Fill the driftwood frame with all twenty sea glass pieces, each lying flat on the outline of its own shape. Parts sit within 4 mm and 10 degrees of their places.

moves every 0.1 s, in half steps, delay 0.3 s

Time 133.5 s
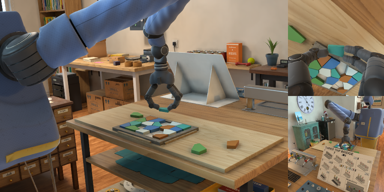C513 R513608641502600500592498462040t500468659i515531660m485531660e537473548

R483496450498590501500e512514459
R484496452498590501500e513518456
R484498452498590501500e514522454
R484498452498590501500e512520455
R483500450498590501500e511520453
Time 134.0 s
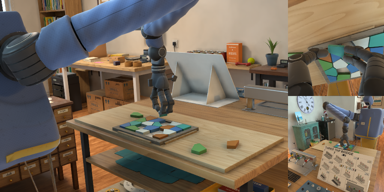C513 R510608627500600499530499405040t500468659i515531660m485531660e542478535

R483498450500590500500e508518450
R484496452500590500500e506518451
R486496451498590501500e507518448
R486498451498590501500e505518449
R484498452498590501500e504516447
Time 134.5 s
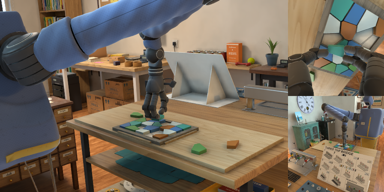C513 R506608613499600499446499416040t500468659i515531660m485531660e545483522

R483498450498590501500e502516448
R483498450498590501500e501514446
R483498450500590500500e499514445
R484496452500590500500e497516446
R485500454498586501500e498516448
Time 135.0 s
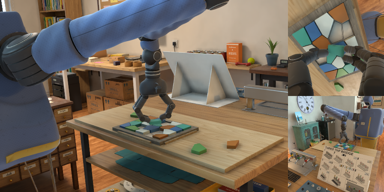C513 R502608599498600500401498488040t500468659i515531660m485531660e546486508

R487510462498570501500e499518461
R489518472498552501500e503520472
R491512486498528501500
R496502497
hold
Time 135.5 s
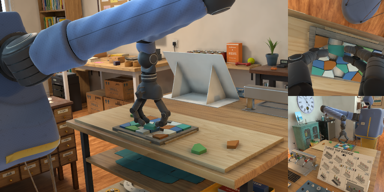C513 R499609587499600502423498563040t500468659i515531660m485531660e545490495

hold
R498500501500502500500
R498506501
R498512501
R496514502t500506498m500496499
